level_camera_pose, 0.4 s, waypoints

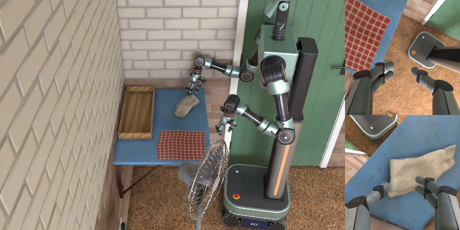R 129 1440 2027, -17 97 -20, -66 -26 -70, 54, tips 0 -37 146, 12 35 146, -12 35 147. L 290 1380 1566, -5 98 16, 94 0 34, 36, tips 0 27 146, 12 -26 147, -12 -26 146. Base. Camera 2322, 0 63 78, 100 1 0
R532860757483597480434474430054t500500500i500500500m500500500 L573845641495598516594500534036t500500500i500500500m500500500 B500500500

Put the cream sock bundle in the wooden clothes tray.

R520850739508599489444495418055t500499500 L573845641495598517594499534037i500499500m500499500
